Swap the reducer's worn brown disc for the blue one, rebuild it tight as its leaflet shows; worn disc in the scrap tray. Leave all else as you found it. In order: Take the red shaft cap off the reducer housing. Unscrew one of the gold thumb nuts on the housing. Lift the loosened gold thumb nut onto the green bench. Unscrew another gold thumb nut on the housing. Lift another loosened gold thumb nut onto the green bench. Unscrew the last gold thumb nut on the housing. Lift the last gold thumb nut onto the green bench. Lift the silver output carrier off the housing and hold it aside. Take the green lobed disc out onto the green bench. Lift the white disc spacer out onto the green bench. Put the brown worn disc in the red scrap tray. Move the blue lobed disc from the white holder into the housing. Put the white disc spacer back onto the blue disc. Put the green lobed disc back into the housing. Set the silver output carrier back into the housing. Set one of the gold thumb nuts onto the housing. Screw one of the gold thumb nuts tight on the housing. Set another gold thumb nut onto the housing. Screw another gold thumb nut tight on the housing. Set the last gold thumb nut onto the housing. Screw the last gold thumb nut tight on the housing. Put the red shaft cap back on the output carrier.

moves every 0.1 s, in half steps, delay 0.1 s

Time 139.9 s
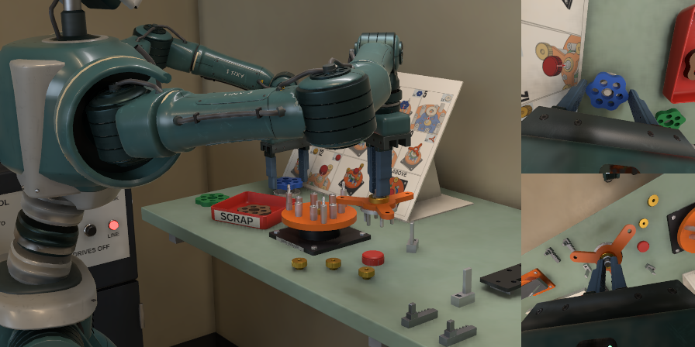C515 R542597575500600500464500593011e520548504 L511632715500600500418500443074e439553718

L501414479e494460497
L507414456e500464494
L510428434e510468490
L515452414e524472484
L517476404e532480482
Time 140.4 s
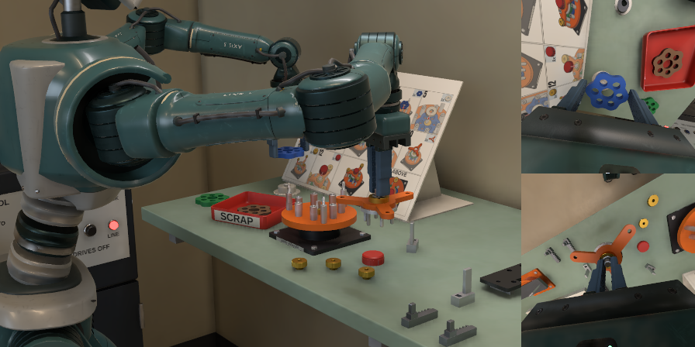C515 R542597575500600500464500593011e520549504 L512612707501600500418501443074e438544717

L518492397e542484477
L517498395
L517500395
L517500395
L520500395
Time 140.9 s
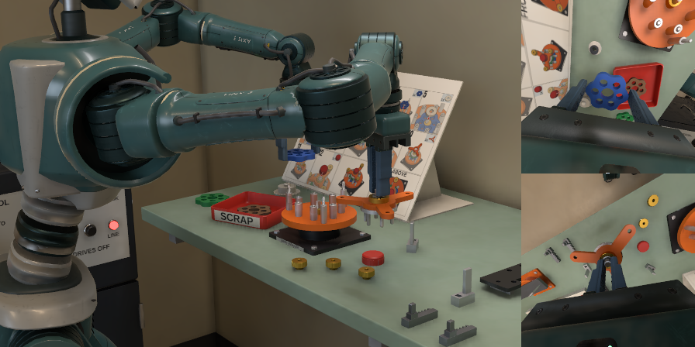C515 R542597575500600500464500593011e520548504 L517609680500600501418501443074e449540711

L520500395
L518500397e556488449
L517502398e555488445
L518504400
L517512407
